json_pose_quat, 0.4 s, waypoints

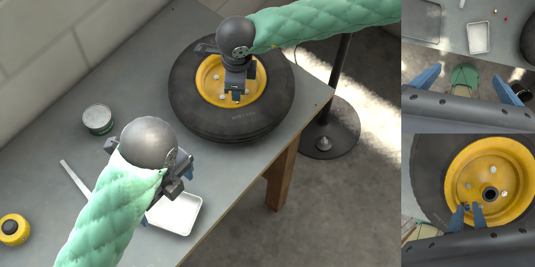R 757 -257 90, 0 1 -100, 58 -82 -1, 19. L 635 91 270, 0 0 -100, 0 -100 0, 110. Camera 300 281 1190, 36 -32 -88, -74 -67 -6
{"right": {"position": [0.757, -0.257, 0.090], "rotation": [0.003, -0.953, -0.302, 0.001], "gripper": 0.019}, "left": {"position": [0.635, 0.091, 0.270], "rotation": [0.001, -1.000, 0.000, 0.001], "gripper": 0.110}}

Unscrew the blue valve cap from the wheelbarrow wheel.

{"right": {"position": [0.757, -0.256, 0.090], "rotation": [0.002, -1.000, -0.010, 0.003]}, "left": {"rotation": [0.001, -1.000, 0.000, 0.000]}}
